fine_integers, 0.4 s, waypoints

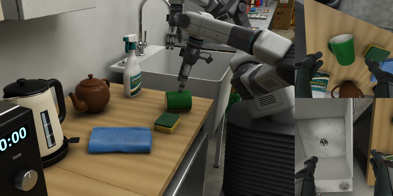R 544 43 190, 0 0 -100, 0 100 0, 126, tips 0 -75 146, 12 74 147, -12 74 147. L 401 362 113, 23 10 -97, -27 96 3, 105, tips 0 62 146, 12 -61 147, -12 -60 146. Camera 96 1353 501, 38 -83 -40, -91 -41 0
54399,4256,19041,-15,-31392,39,12610,0,-7488,14559,1151,7362,14674,-1152,7362,14674,40137,36166,11283,-3873,28746,977,10528,0,6191,14564,1151,-6069,14653,-1152,-6025,14645

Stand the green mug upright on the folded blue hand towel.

54381,4248,19069,-12,-31383,50,12610,0,-7487,14560,1152,7360,14675,-1151,7360,14675,39009,35500,10945,-7219,27564,1095,10505,0,6180,14570,1151,-6074,14616,-1151,-6064,14638
